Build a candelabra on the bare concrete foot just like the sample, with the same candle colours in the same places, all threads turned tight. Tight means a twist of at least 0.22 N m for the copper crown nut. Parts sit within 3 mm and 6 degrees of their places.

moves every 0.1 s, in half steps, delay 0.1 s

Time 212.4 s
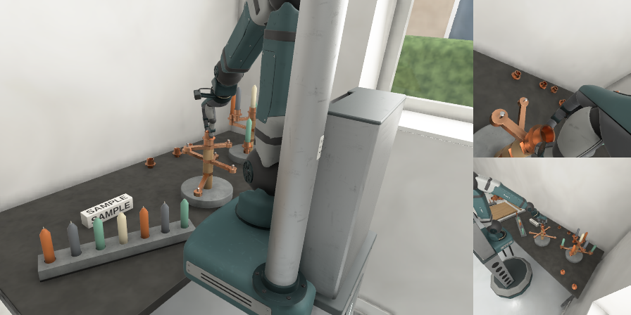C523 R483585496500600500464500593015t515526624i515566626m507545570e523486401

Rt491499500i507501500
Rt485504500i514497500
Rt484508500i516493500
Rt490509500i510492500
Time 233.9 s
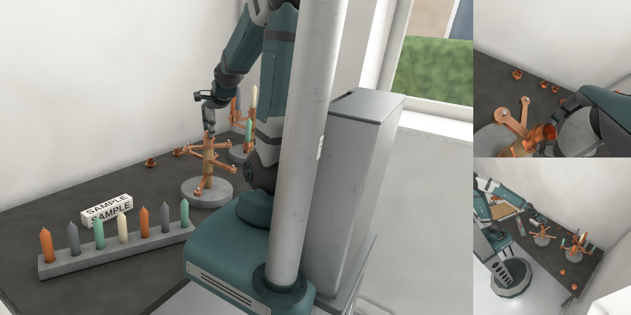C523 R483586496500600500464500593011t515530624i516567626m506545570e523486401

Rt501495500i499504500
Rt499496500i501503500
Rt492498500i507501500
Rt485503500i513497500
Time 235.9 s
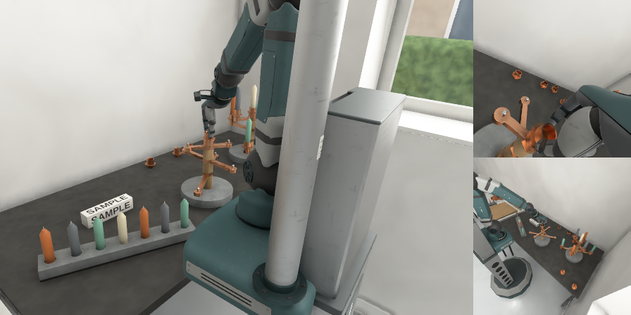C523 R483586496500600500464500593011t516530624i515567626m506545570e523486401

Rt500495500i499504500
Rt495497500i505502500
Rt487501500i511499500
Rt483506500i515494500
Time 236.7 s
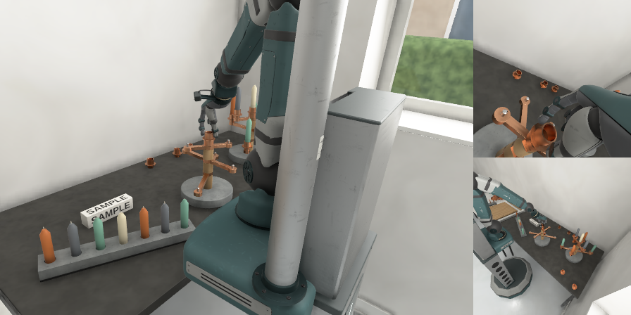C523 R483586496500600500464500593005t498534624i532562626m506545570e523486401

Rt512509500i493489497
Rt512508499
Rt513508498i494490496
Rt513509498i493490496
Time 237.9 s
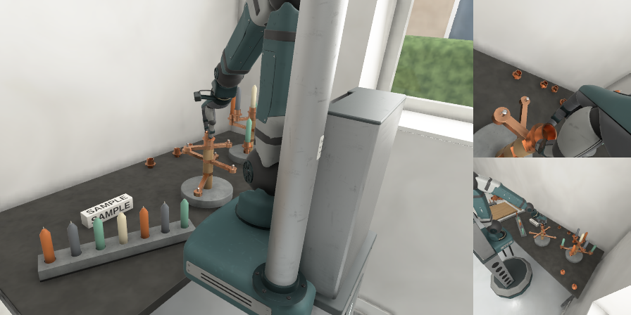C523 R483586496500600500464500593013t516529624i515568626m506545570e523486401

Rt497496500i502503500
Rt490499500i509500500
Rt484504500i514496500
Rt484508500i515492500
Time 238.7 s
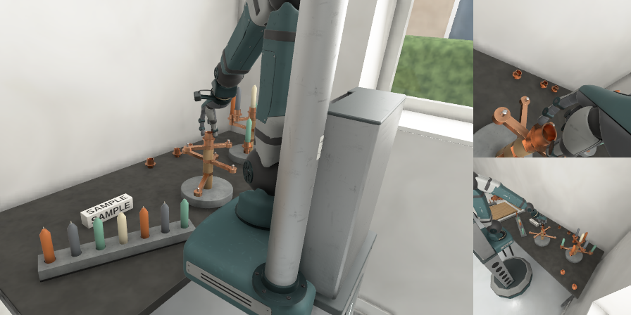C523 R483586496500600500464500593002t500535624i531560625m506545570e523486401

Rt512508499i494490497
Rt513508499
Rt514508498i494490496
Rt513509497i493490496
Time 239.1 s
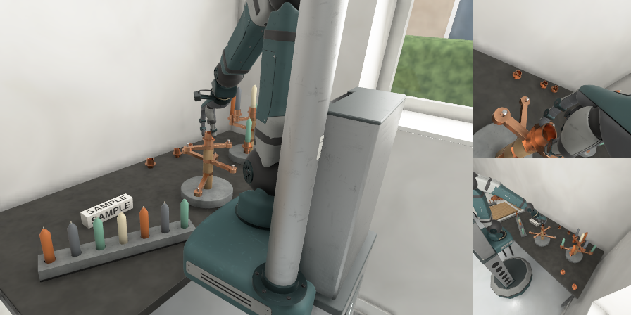C523 R483586496500600500464500593003t502535624i528561626m506545570e523486401

Rt514510496i492490495
Rt513512496i492489496
Rt513513496i494487496
Ri496486496
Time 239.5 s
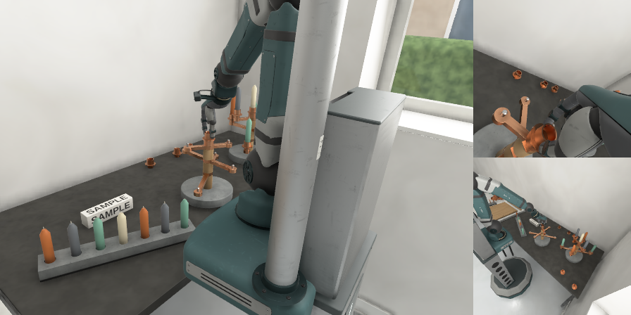C523 R483586496500600500464500593010t509530624i521565626m506545570e523486401

Rt508515495
Rt503498499i498501499
Rt501495500i498504500
Rt499495500i500504500
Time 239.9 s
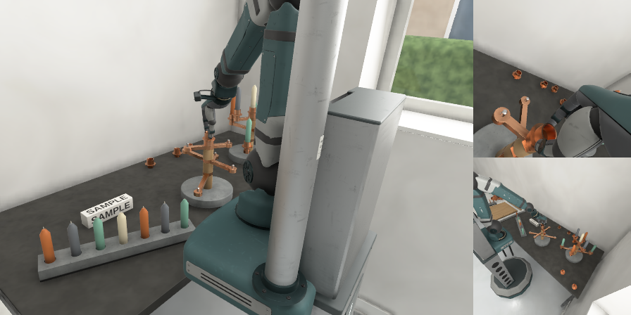C523 R483586496500600500464500593013t516529624i515568626m506545570e523486401

Rt493497500i506502500
Rt486502500i513498500
Rt483507500i516493500
Rt488509500i512492500
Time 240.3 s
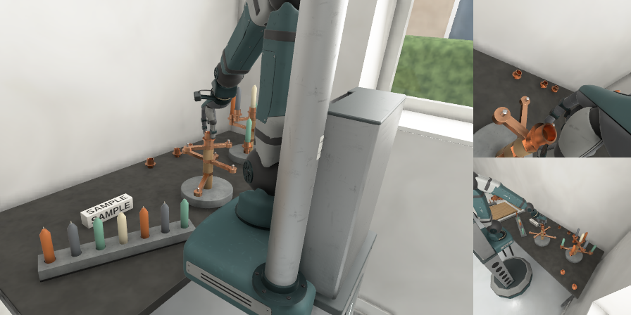C523 R483586496500600500464500593016t507526624i524570626m506545570e523486401

Rt497510499i503490499
Rt507513499i496488498
Rt511514498i492486496
Rt512508500i493490497
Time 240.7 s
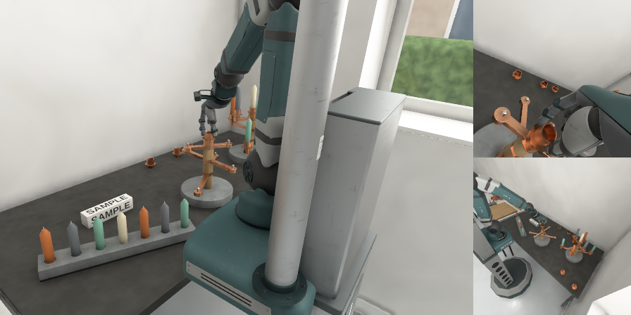C523 R483586496500600500464500593002t500536624i530560626m506545570e523486401

Rt512508499
Rt513508498i494490496
Rt513509497i494490496
Rt513510496i493489495
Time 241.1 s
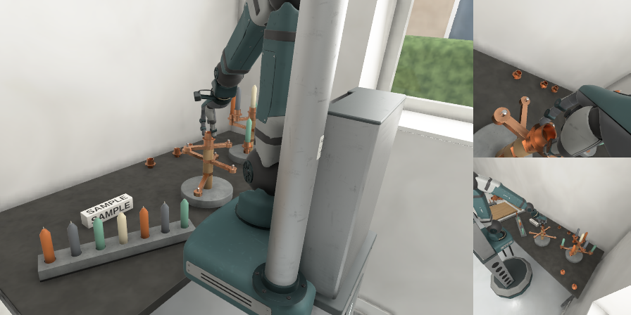C523 R483586496500600500464500593004t503534625i527562626m506545570e523486401

Rt513511496i493488495
Rt513513496i494487496
Ri495486496
Rt510515495
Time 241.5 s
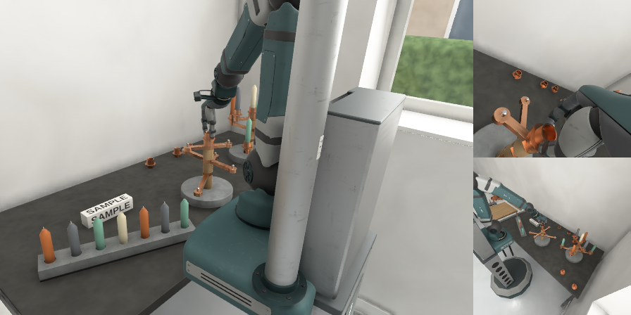C523 R483586496500600500464500593010t510530624i520566626m506545570e523486401

Rt504499499i496500499
Rt503496499i498503499
Rt502495500i499504500
Rt497496500i504503500
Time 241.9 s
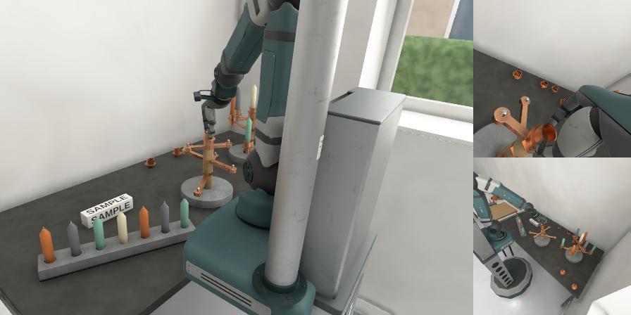C523 R483586496500600500464500593014t516528624i515569626m506545570e523486401

Rt489500500i510499500
Rt483505500i515495500
Rt484508500i514492500
Rt492509500i507491500
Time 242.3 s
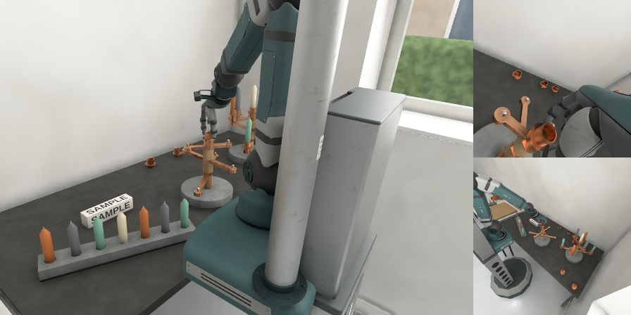C523 R483586496500600500464500593014t504527624i527568626m506545570e523486401

Rt503512499i499489498
Rt510514498i493486496
Rt513509500i493489497
Rt512508500
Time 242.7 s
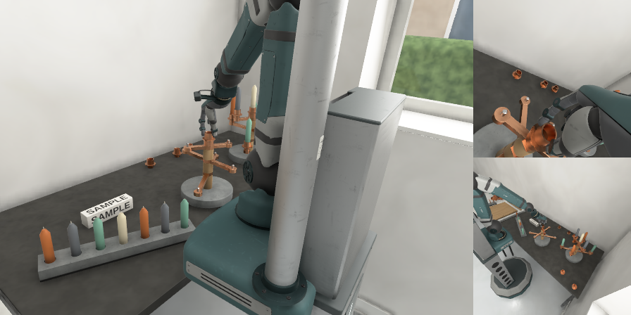C523 R483586496500600500464500593001t500536624i530560626m506545570e523486401

Rt512508499i494490497
Ri494490496
Rt511509498
Rt511510498i494489496
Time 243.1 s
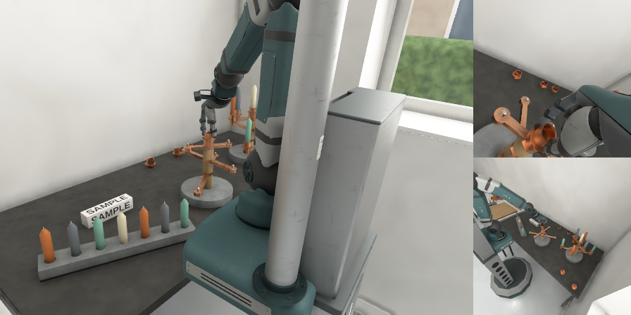C523 R483586496500600500464500593005t503534625i527562626m506545570e523486401

Rt511510497i495489496
Rt511511497i495489496
hold
Rt501499499i499501499
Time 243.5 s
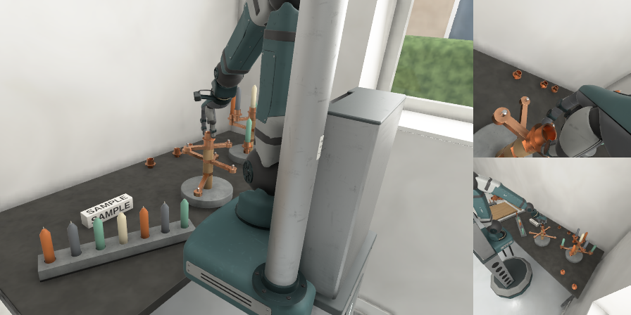C523 R483586496500600500464500593008t506532625i524564626m506545570e523486401

Rt499498499i501502499
Rt498496499i502504499
Rt497497500i502502500
Rt495500500i504500500
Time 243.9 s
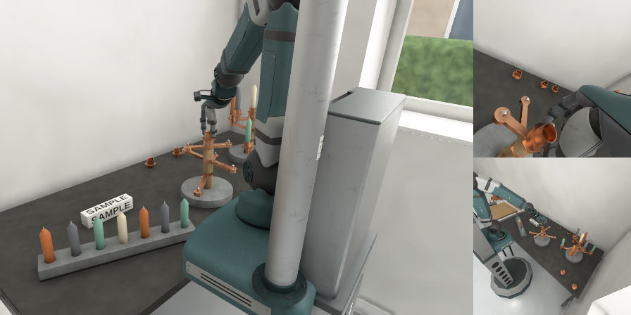C523 R483586496500600500464500593013t506528624i524568625m506545570e523486401

Rt493503500i506497500
Rt493506500i507495500
Rt496506500i504494500
Rt502508500i499492499
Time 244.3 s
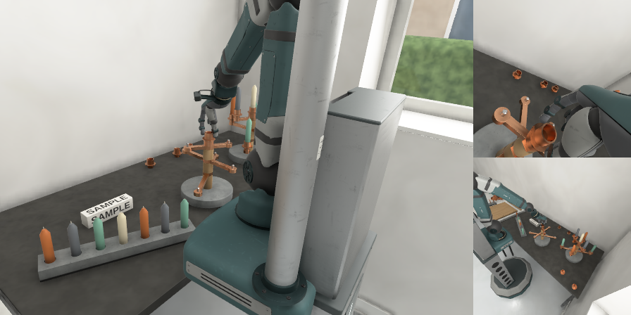C523 R483586496500600500464500593009t498531624i531565626m506545570e523486401

Rt509512499i494488497
Rt511513498i492486496
Rt512508500i494490498
hold
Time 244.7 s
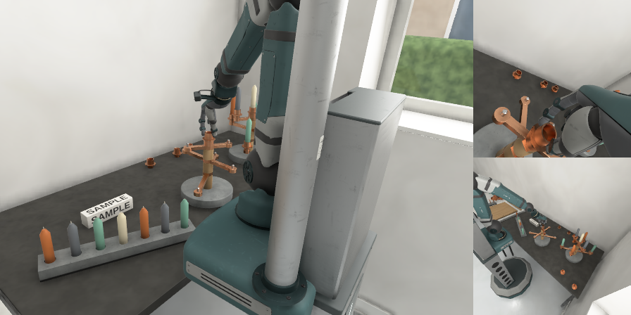C523 R483586496500600500464500593001t500537624i529560626m506545570e523486401

hold
hold
R500502500
Ri495490496
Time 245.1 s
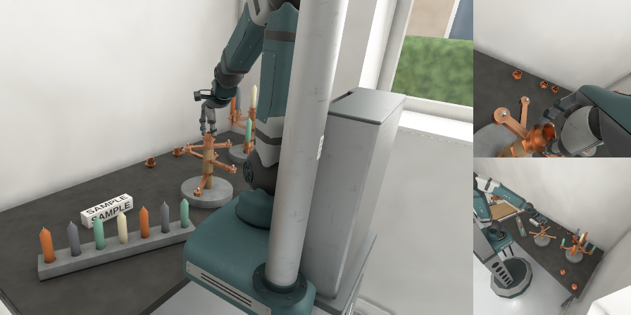C523 R483586496500600500464500593003t502535625i529561626m506545570e523486400

hold
Rt511509498
hold
Rt507511498i497489497
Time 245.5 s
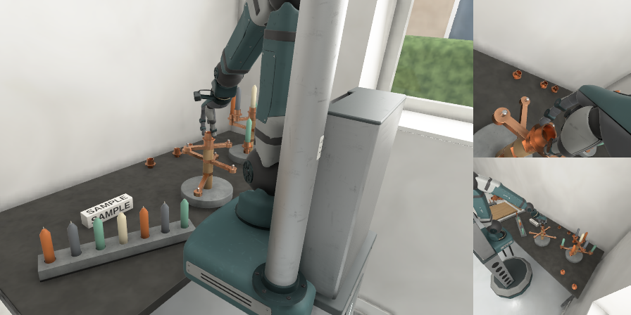C523 R483586496500600500464500593004t503534625i527561626m506545570e523486401

Rt500504499i500496498
Rt495499500i504502500
Rt496497500i503504500
Rt501494500i498506500
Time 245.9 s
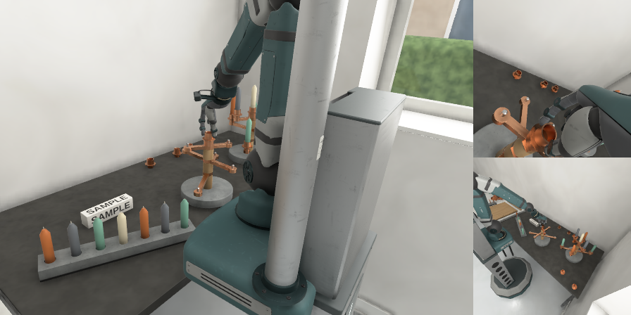C523 R483586496500600500464500593005t500533624i530562626m506545570e523486401

Rt509493500i491507500
Rt514493500i487506500
Rt499500500i501500500
Rt500499500i499500500m500500502
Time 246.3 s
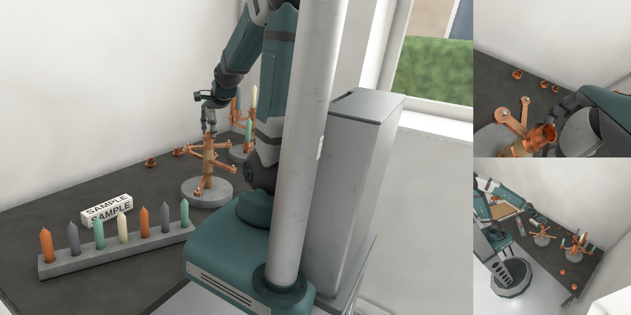C523 R483586496500600500464500593015t507527625i522569626m506545570e523486401

Rt506497500i496500500m500499504
Rm500499504
hold
Rt502507499i496495499
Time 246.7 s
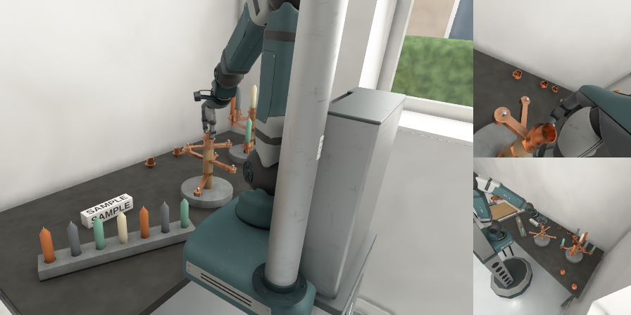C523 R483586496500600500464500593018t514524625i518570626m506544574e523486401

Rt501507499i498494499
Rt500506500i498497500
Rt501500500i500497499
Rt501505499i501492498m500500499
Rt501510497i502487496m500500497
Rt501512496i502485496
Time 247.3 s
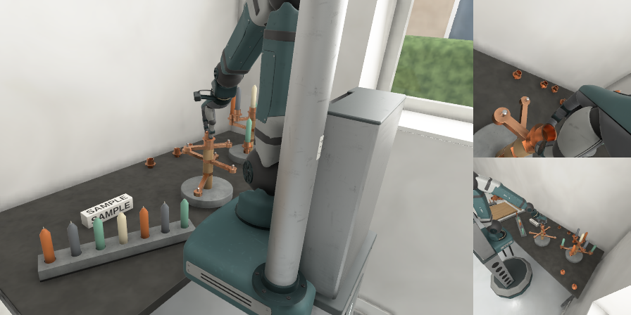C523 R483586496500600500464500593013t515528624i515568626m506544574e523486401

Rm500500497
Rm500500497
Rm500500497
Rm500500497
hold
Rm500500497
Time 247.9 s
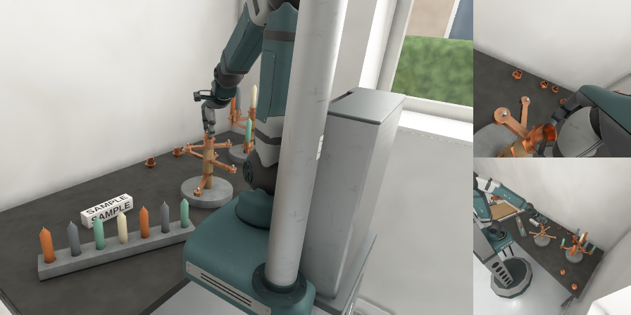C523 R483586496500600500464500593011t515529624i516567625m506544568e523486401

hold
Rm500500497
hold
hold
Rm500501498
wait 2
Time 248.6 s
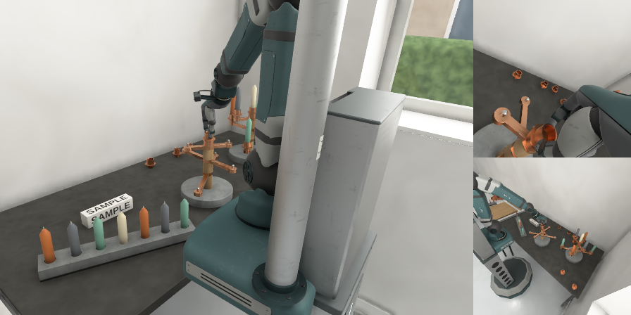C523 R483586496500600500464500593012t515529624i516567625m506544563e523486401

Rt501510497i501490497m500500501
Rt500498500i500502500m500499503
Rt499495500i501505500
Rt494496500i505503500m500500503
Rt488500500i511499500m500500503
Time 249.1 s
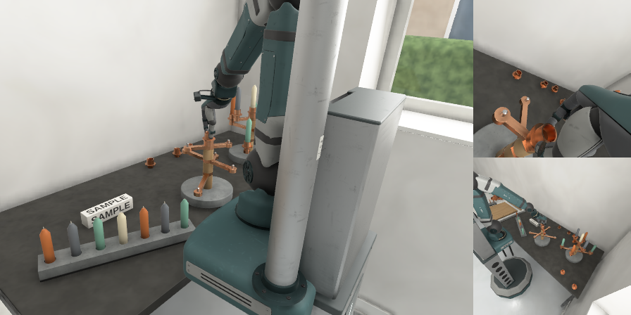C523 R483586496500600500464500593016t515526624i516570625m506544565e523486401

Rt485506500i515494500
Rt487508500i513493500m500500502
Rt496510500i505491499
Rt505512499i497488498m500500501
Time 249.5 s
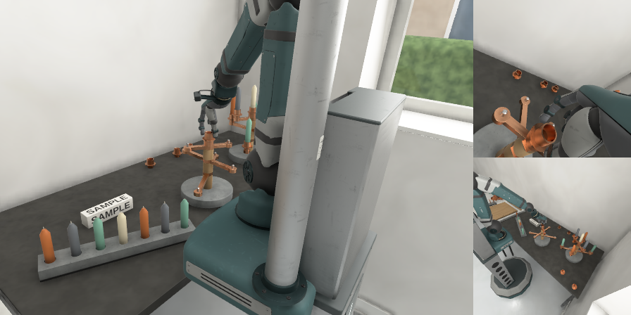C523 R483586496500600500464500593009t499531624i532565625m506544568e523486401

Rt511514498i492486496m500500501
Rt512509499i493490497
Rm500500501
Rt512508499i494491497
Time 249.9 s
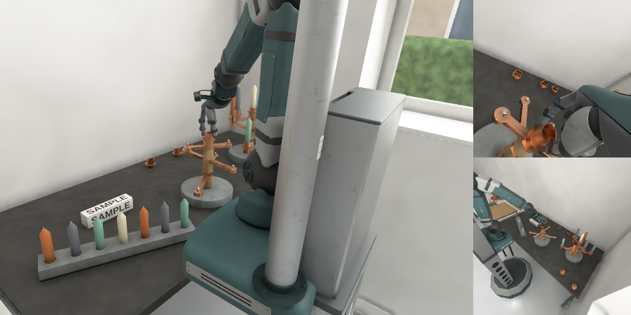C523 R483586496500600500464500593001t501536624i530560625m506544569e523486401

Rt512508497i493491496
Rt513509497i492491496
Rt514510496i492490496
Rt514512496i493489496
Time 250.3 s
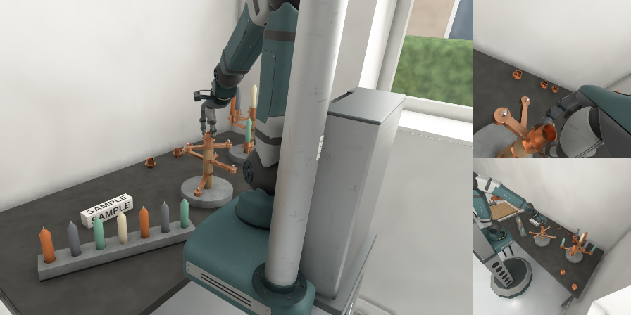C523 R483586496500600500464500593007t506532624i524564625m506544569e523486401

Ri495487496
Rt511514495i497486496
Rt506499500i497501500m500500501
Rt504497500i498503500
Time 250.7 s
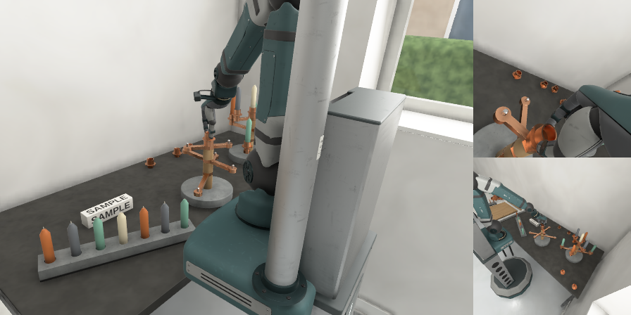C523 R483586496500600500464500593011t514529624i516567626m506544569e523486401

Rt502495500i498504500
Rt497496499i502503499
Rt490499499i509500499
Rt484504500i515496500
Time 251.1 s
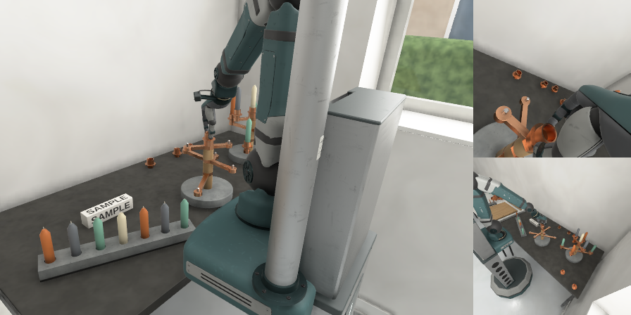C523 R483586496500600500464500593018t515525624i516571625m506544570e523486401

Rt484508500i516493500
Rt491509500i509492500
Rt501511499i500489498
Rt508514499i493486497
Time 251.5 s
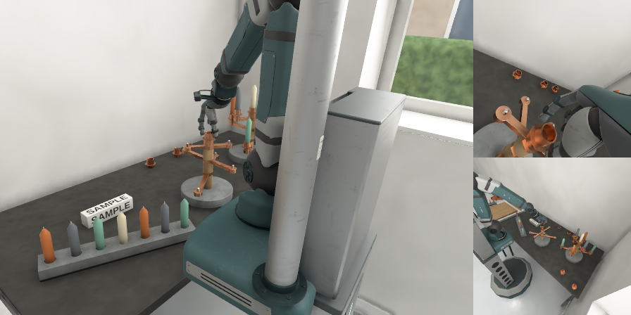C523 R483586496500600500464500593006t499532624i532563625m506544570e523486401

Rt511513498i492486496
Rt512508499i494491497
Ri494491497
Rt513508498i494491496
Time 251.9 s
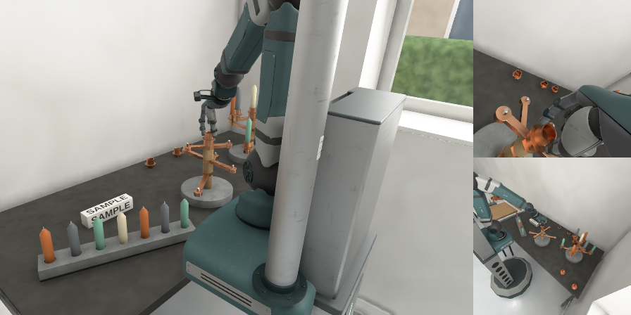C523 R483586496500600500464500593002t502535624i529560625m506544570e523486401

Rt513509497i493491496
Rt514510497i492491496
Rt515511496
Rt514512496i493488496
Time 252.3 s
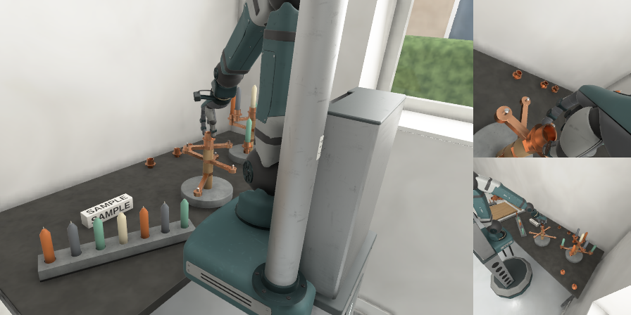C523 R483586496500600500464500593007t506532624i523564625m506544570e523486401

Rt513513496i495487496
Rt512514496
Rt507498500i497503500
Rt507495500i498505500
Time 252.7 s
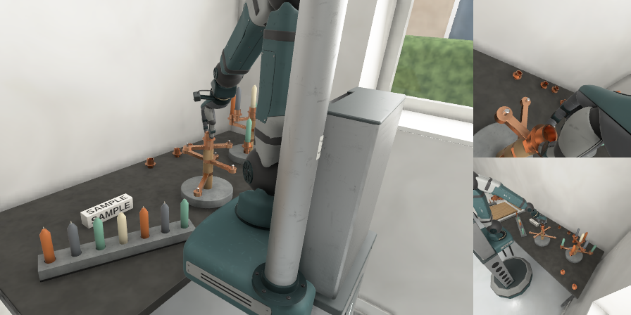C523 R482586496500600500464500593010t511530624i516566625m506544570e523486401

Rt504495500i500505500
Rt495497500i506502500
Rt487502500i513498500
Rt483507500i516494500
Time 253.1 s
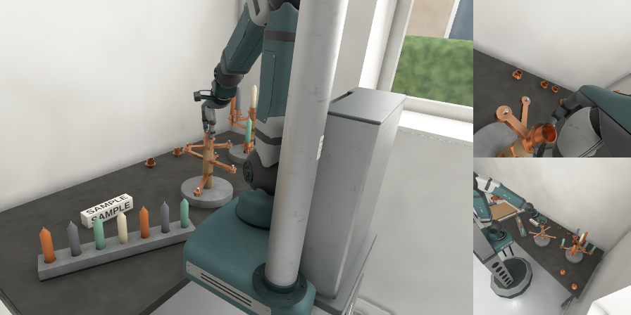C523 R483586496500600500464500593018t515525624i516571626m506544570e523486401

Rt487509500i512492500
Rt496510499i503490499
Rt506513498i496487497
Rt511514498i492486496
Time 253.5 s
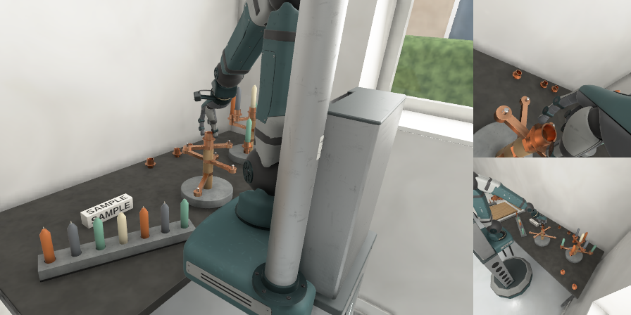C523 R483586496500600500464500593003t499534624i531561625m506544570e523486401

Rt512508499i494490497
Ri494491497
Rt511508499
Rt512508498i494490496
Ri494490496
Rt513509498i493490496
Rt514509498i494490496
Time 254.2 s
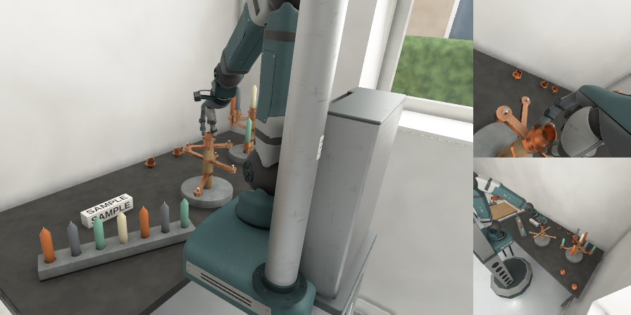C523 R483586496500600500464500593003t502534623i527561625m506544570e523486401

Rt515510497i495490496
Ri496490496
Rt506497501i498503500
Rt505494501i500506500
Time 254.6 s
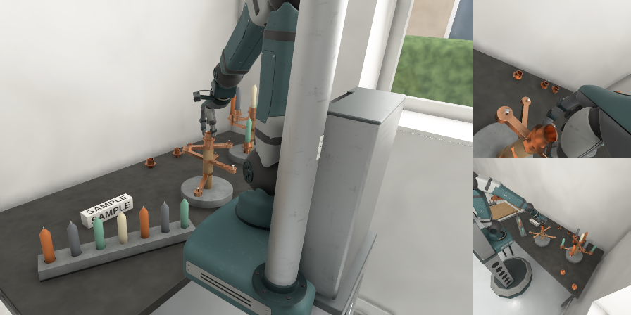C523 R482586496500600500464500593006t503533623i523563625m506544570e523486401

Rt504494501i501506500
Rt499497500i503503500
Rt494501500i506499500
Rt491505500i508495500
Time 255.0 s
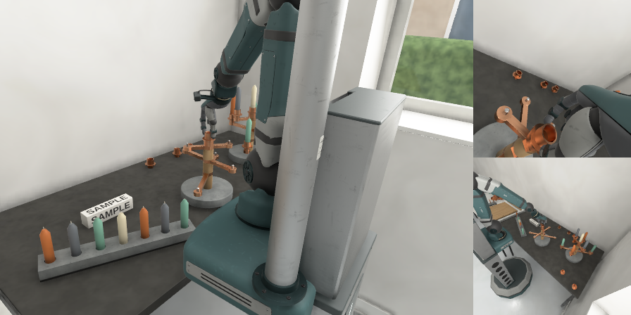C523 R483586496500600500464500593015t507527624i524569625m506544570e523486401

Rt492506500i508494500
Rt497507500i503493500
Rt505510499i497490498
Rt511513498i492487496
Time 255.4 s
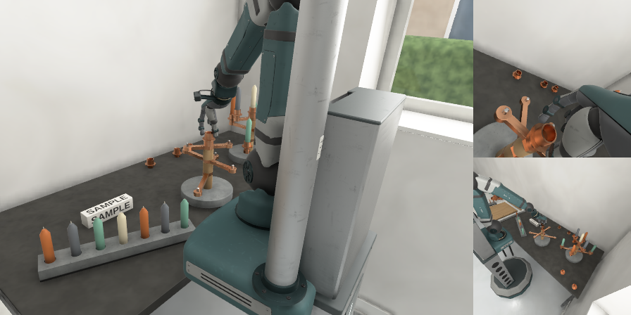C523 R483586496500600500464500593007t498532624i533563626m506544570e523486401

Rt513509500
Rt512508499i494491497
hold
hold
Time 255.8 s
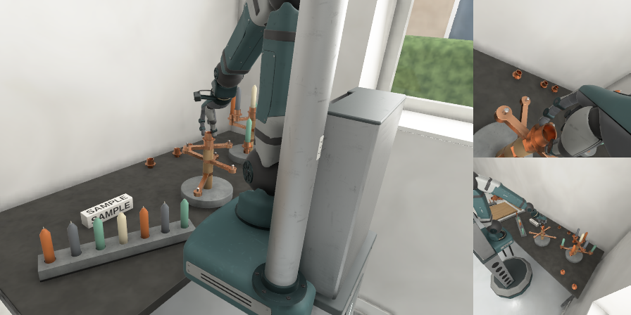C523 R483586496500600500464500593002t502535624i529560625m506544570e523486401

Rt511509499i494491497
hold
Rt512509498
Rt513509498i495491496
hold
Rt503498500i499502500
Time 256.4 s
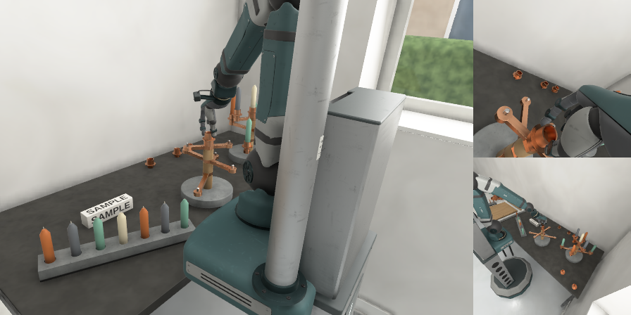C523 R482586496500600500464500593004t502534623i526562625m506544570e523486401

Rt502496500i501504500
Rt501495500i503505500
Rt499497500i503503500
Rt497500500i504500500
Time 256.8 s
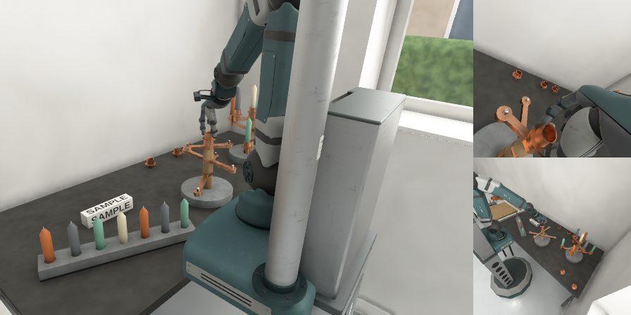C523 R483586496500600500464500593011t503530623i527566625m506544570e523486401

Rt495502500i504498500
Rt495504500i504496500
Rt498505501i502496500
Rt503508500i498493499
